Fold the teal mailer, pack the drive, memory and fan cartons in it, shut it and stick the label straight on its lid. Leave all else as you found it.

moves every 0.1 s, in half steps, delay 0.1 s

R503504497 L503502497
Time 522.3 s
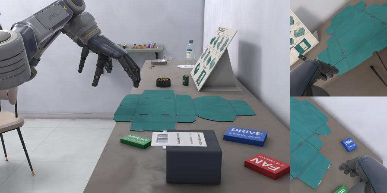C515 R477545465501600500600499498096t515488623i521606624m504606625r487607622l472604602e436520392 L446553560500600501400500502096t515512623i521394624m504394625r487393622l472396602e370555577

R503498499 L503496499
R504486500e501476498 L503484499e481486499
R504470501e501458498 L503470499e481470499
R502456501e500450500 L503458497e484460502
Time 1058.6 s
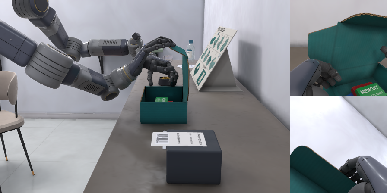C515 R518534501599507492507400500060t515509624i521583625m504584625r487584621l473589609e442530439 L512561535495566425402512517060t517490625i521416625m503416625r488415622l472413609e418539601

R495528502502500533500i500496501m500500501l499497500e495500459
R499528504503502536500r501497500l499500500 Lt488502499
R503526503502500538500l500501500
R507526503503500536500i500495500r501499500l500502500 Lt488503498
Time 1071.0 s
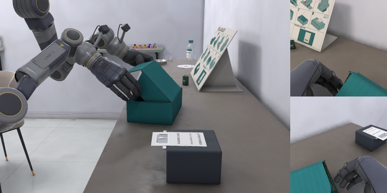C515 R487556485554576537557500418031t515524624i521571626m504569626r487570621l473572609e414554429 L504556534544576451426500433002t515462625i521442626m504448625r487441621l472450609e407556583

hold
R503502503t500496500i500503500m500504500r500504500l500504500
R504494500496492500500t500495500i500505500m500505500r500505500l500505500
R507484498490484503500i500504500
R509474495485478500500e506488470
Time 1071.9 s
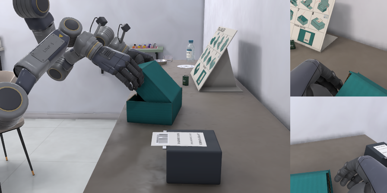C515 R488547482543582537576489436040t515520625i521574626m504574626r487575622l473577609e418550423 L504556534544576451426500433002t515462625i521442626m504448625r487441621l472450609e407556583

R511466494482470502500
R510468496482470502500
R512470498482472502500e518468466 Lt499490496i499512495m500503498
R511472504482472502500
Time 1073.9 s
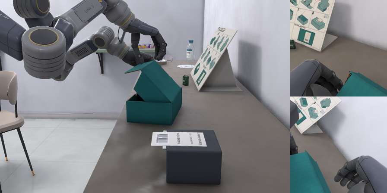C515 R501533502516599506591483538040t515519625i521574626m504574626r487575622l473577609e445519423 L504556534543576451425500433001t515463625i521444626m504449624r487441621l472450609e407556583

hold
R501504503500502500500 Li499510496
R492508503500508500500
R483510506500516500500
R477512508500520500500e498502495 Li500512496
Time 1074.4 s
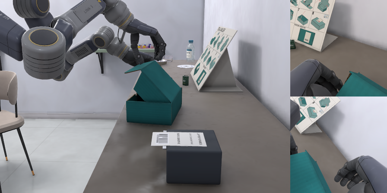C515 R500534502516599506592483535040t515519625i521574626m504574626r487575622l473577609e444520424 L504556534543576452426500433001t515462625i521443626m504449624r487441621l472450609e407556583

R477514508500520500500
R485520505500514500500 Li499511496
R495526502 Li499510496
R501520503
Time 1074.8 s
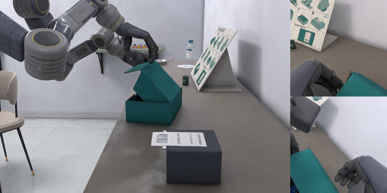C515 R495536503517598504596482523040t515519625i521574626m504574626r487575622l473577609e444521426 L504556534543576451426500433001t516462625i521443626m504450624r487441621l472450609e407556583

Li499511496
hold
Lt498491497i499509497r500499501
Rt501499500 Lt498493498i500507498
Lt499498499i500502499r500500499
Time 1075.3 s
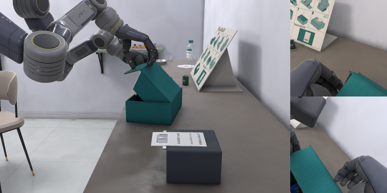C515 R494538503517598504596483522039t514520624i521574626m504574626r487575622l473577609e444522426 L504556534543576451425500433002t516464625i521443626m504450624r487440621l472450609e406556583

Lt500501500i500499500m500499500r500500499l500499500
Lt500502500i500498500m500497500r500498500l500497500
R504508501 Lt500503500i500497500m500496500r500496500l500496500
Rt502499501 Lt500504500i500496500m500495501r500495500l500495500
Lt500511499i500489499m500489500r500490500l500485500
Lt500521499i500482500m500479501r500484501l501481500
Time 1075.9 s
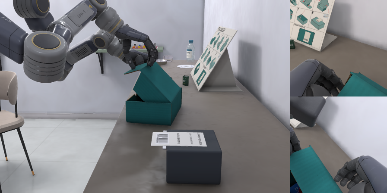C515 R494538503517598504596483522040t514519624i521574626m504574626r487575622l473577609e444522426 L504557534543576451425500434011t515467625i521439626m504444625r487435621l472444609e407556583

Rt502499500 Lt500530497i500478500m500477501r500478501l501478501
Lt501527497i500485500l500484500
Rt502500500 Lt501519497m500489500r500493500l500490499
Rt502501500 Lt501509498r500501500l500492499
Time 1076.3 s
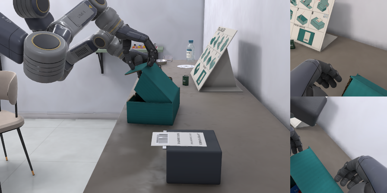C515 R494538503517598504596483522042t515518625i521574626m504574626r487575622l473577609e444522426 L504556534543576451425500434065t515498623i521416626m504420626r487413622l472419610e407556583

Lt502504499l500495500
Lt502498500
Rt502502500 Lt502495501
Lt502494501
Rt502502499 Lt502495500
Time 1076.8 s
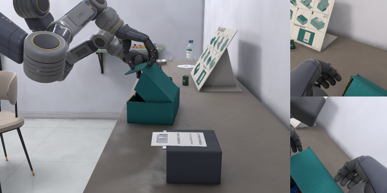C515 R494538503517598504596483522041t515518625i521575626m504574626r487575622l473577609e444522426 L504556534543576451425500434069t515500622i521415626m504415626r487415622l472413610e407556583

Lt501497500
Rt502502500
Rt502502500i500499499 Lt500499501
hold
Ri500498500 Lt501499500
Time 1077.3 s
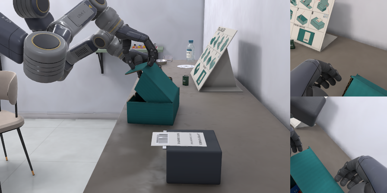C515 R494538503517598504596483522041t515519624i521575625m504574626r487575622l473577609e444522426 L504556534543576451425500434063t515493623i521415626m504415626r487415622l472413610e407556583

Rt502502500 Lt501499500
Ri501498500 Lt501499500
Lt501499500
Lt501499500
Rt501503500i500498500 L501504503
L490504509t501499501
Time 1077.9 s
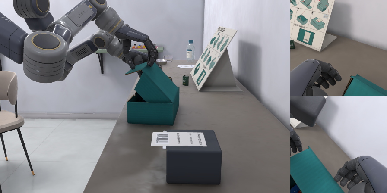C515 R494538503517598504596482522040t516519624i521575625m504574626r487575622l473577609e444522426 L504556534543576451425500434060t515490623i521415626m504415626r487415622l472413610e407556583

L477504515
L465506523t500500501e453504499
Rt500501500 L460506529
Rt499500500 L473502541t499501500
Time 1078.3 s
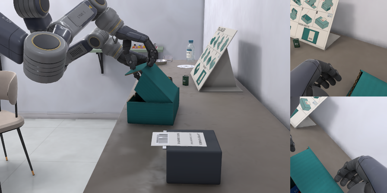C515 R494538503517598504596483522038t517521624i521574625m504574626r487575622l473577609e444522426 L498557537543576452425500433059t516490624i521415626m504415626r487415622l472413610e400556583

Rt499499500 L489498549
Rt499498500 L501498546
Rt499498500 L508498535
L506502522
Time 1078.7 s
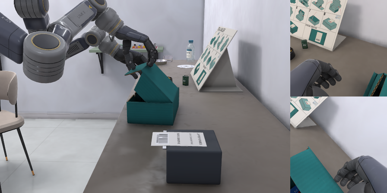C515 R494538503517598504596482522038t516520624i521573625m504574626r487575622l473577609e444522426 L495555546543576451425500433060t515490624i521415626m504415626r487415622l472413610e392554587

Rt499499500i499500500
hold
Ri500501500
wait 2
L503502499
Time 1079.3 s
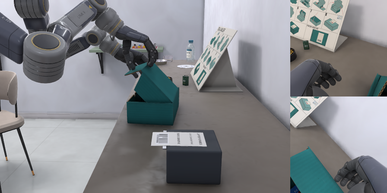C515 R494539503517598504596483522040t515520624i521574625m504574626r487575622l473577609e444522426 L495555548543576452425500433060t515490624i521415626m504415625r487415622l472413610e392553588

hold
hold
hold
Rt499499501 L512504496500512500500
L523506492502526501500
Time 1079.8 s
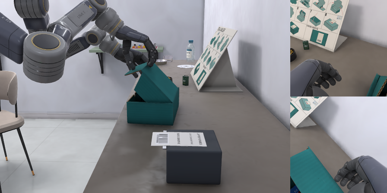C515 R494539503517598504596483522040t515520624i521574625m504574626r487575622l473577609e444522426 L495555548543576452425500433060t515490624i521415626m504415626r487415622l472413610e392553588

L532506491502536501500
L539504488502544501500
L540504486502546501500e548442562
L541504484503546499500
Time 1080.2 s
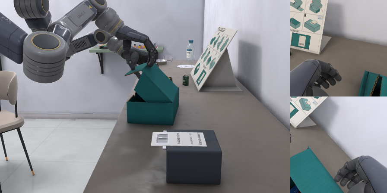C515 R494538503517598504596483522041t514519625i521574625m504574626r487575622l473577609e444522426 L500555545529577443411500455060t515490624i521415626m504415626r487415622l472413610e399546598

Rt500500499 L541504484503546499500
Rt501500499 L541504484502548501500
L540504486502546501500
L541504484502546501500
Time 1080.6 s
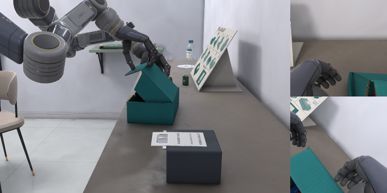C515 R494538503517598504596482522041t514519624i521575625m504574626r487575622l473577609e444522426 L508555540507578438401501489060t515490624i521415626m504415626r487415622l472413610e412533608

L541504484503546499500
Rt500501500 L541504484503546499500
Ri500499500 L542506482503546499500
L542510482503546499500
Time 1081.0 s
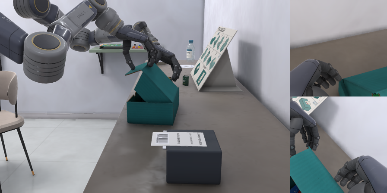C515 R494538503517598504596482522041t515519624i521575625m504574626r487575622l473577609e444522426 L516555537485580441403500524060t515490624i521415626m504415626r487415622l472413610e429527605

L542522482502546501500
L543534485502546501500
L537542487503538499500
L530544490503528499500
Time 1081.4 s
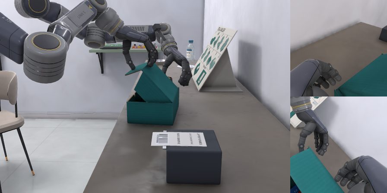C515 R494538503517598504596482522040t515519624i521575625m504574626r487575622l473577609e444522426 L523559532466580451418500557060t515490624i521415626m504415625r487415622l472413610e448523593

L514538493501516498500
Ri500498500 L500530496e493504506
L493528497
L493528497
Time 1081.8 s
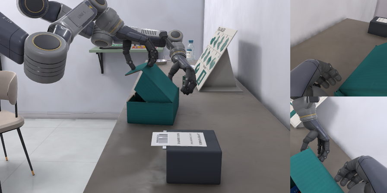C515 R494538503517598504596483522040t515519624i521575625m504574626r487575622l473577609e444522426 L525566529460581457427500568060t515490624i521415626m504415625r487415622l472413610e455521584

L497520497
hold
hold
hold
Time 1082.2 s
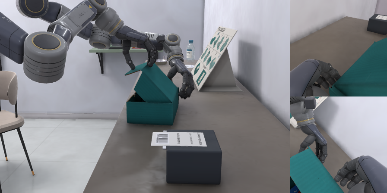C515 R494538503517598504596483522040t515519624i521574625m504574626r487575622l473577609e444522426 L523569528460581457427500568060t515490624i521415626m504415625r487415622l472413610e453523585

hold
Ri500499500
Rt500500501 L507506505
hold
L507504503
hold
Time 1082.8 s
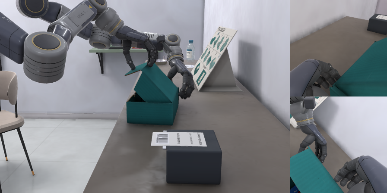C515 R494538503517598504596483522040t515519625i521574625m504574626r487575622l473577609e444522426 L523569529460581457426500568060t515490624i521415626m504415625r487415622l472413610e453523585

Rt499500500
hold
R503508497498496499500
R506514491499494497500t499499499
R507518494500504494500
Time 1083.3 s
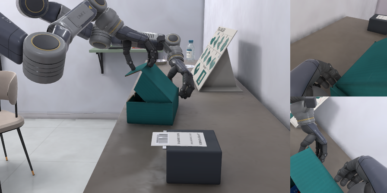C515 R494539502518598504595482524040t515519625i521574625m504574626r487575622l473577609e444522425 L523569529460581457426500568060t515490624i521415626m504415625r487415622l472413610e453523585

R508520501501516492500t500500499i501500500
R509520506499524491500
R510518506500526489500
R512518507500526489500i499500500
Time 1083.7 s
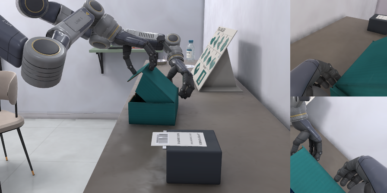C515 R496542502524597501596476512041t514518624i522574625m504574626r487575622l473577609e443525426 L523569529460581457427500568060t515490624i521415626m504415625r487415622l472413610e453523585

R510518506499524491500 Li500501500
R510518508502524490500t501502501
R508520507500524489500t502502501e500506515
R504526506499522487500e499506513
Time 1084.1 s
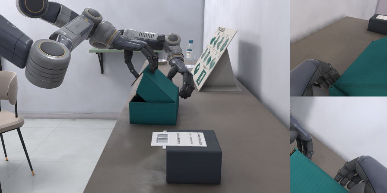C515 R497545502532595497595468493041t514518624i521574625m504574626r487575622l473577609e443527432 L523569529460581457426500568060t515490624i521415625m504415626r487415622l472413610e453523585

R501530509500518485500
R497532507500510485500
R494528504498504488500t503503500
R497520503498500493500m500499499
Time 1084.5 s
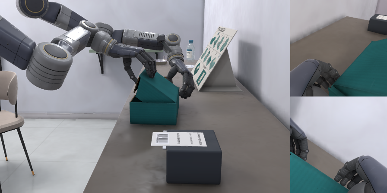C515 R496550503541591492589458484042t514518625i521574625m504575626r487575622l473577609e442529437 L523569529460581457426500568060t515490624i521415625m504415625r487415622l472413610e453523585

Li500502500
Rt502504499
R505506504499500502500
hold
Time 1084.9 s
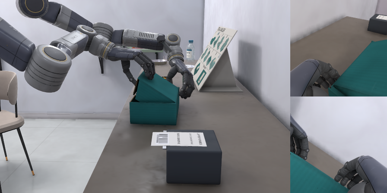C515 R496551503543590492588456484042t515518625i521575625m504575625r487575622l473577609e441531436 L523569529460581457426500568060t515490624i521415625m504415625r487415622l472413610e453523585

R506506502500500500500i501499500
R501512503499500497500t502504500i501498500m500498500 Li501502500
R499520504498500493500
R498528506497500490500
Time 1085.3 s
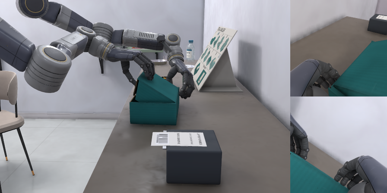C515 R495552503545589491587454484041t515519624i522575626m504575625r487575622l473577609e441531437 L523569529460581457426500568060t515490624i521415625m504415625r487415622l472413610e453523585

R497534503497500490500
R496534505t502505499
R499532504500500504500i499499499m500498500
R501524503502500512500
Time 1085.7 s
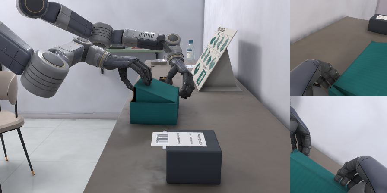C515 R494557504550586490585449484040t516519624i522574625m504575625r487575622l473577609e439534437 L523569529460581457426500568060t515490624i521415625m504415626r487415622l472413610e453523585

R501516503503500514500
R501512503502498512500t500504500
Ri500501501
Rt499501500
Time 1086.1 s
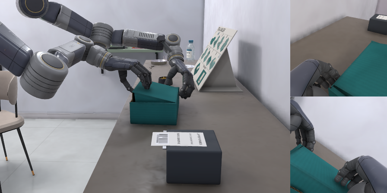C515 R493559504544590492588455484037t517522624i521573625m504575625r487575622l473577609e439535437 L523569529460581457426500568060t515490624i521416625m504415625r487415622l472413610e453523585

Rm501497500
Rt498495500i500504500m501501500r500504500l500504500e501496487
R503510503503500510500t498493501i500505500m501503501r500505500l500505500
R502510501503500520500t498491501m500504501
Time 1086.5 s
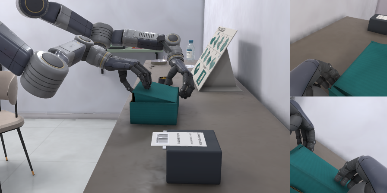C515 R493559504543590492588456484039t516522624i521577626m504576625r487577622l473579609e439534436 L523569529460581457426500568060t515490624i521416625m504415625r487415622l472413610e453523585

R502512501504498527500m500504500 Li500502500
R501510503505498530500t500498500
R499510502506500533500 Li500501500
R501510503506500535500
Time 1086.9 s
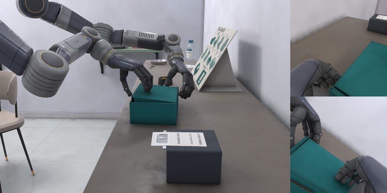C515 R492561504524597495596476483051t515514625i521579626m504581625r487580621l473582609e439534437 L523569529460581457426500568059t515490624i521417625m504415626r487415622l472413610e453523585

R503512503506500535500 Li500499500
R503512503506500533500e507490494
R503510503504500527500m500498500
R501512503504498523500 Li500499500
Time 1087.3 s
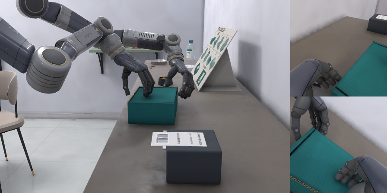C515 R491562504499600500598501482051t515514625i521580625m504581625r487580621l473582609e441532438 L523569529460581457427500568059t515490624i521417625m504415625r487415622l472413610e453523585

R501514503m499498500
R501516503500500506500i501498500m499498500
hold
Ri501497500
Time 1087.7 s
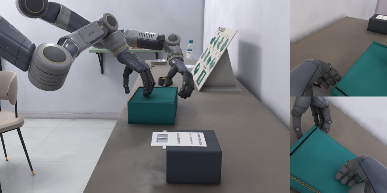C515 R491561504493600502598507483051t515514625i521581625m504579625r487580621l473582609e442530439 L523569529460581457426500568060t515490624i521416625m504415625r487415622l472413610e453523585

R499512502t500504500i501495500m500495500r500496500l500496500 L507504503
R500490500499500502500t500510500i500489500r500495500l500490500 L515494506
R501464496499500497500t500505499m500495500r500495500l500496500 L520480510
R503456482496500483500t500505499i500496500m500495500r500495500l500496500 L520466510
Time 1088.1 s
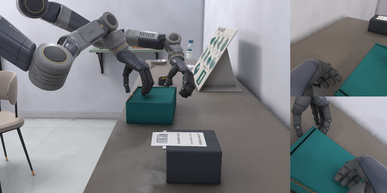C515 R490559504493600501598507482038t515520625i521573625m504574625r487576622l473575609e442530439 L524567529460581456426500568060t515490624i521416625m504415626r487415622l472413610e454523585

R499466465494498472500i500501500m500499500r500495500l500497500 L516458509503502499500
R497478458494498467500t500506500i500499500m501500500e483510440 L509462506506504496500
R497488460494500465500t500498500i500501500m501500500e479512440 L501470503509508493500
R500492461494500465500t500502500i500497500m500497500 L497482501510508491500
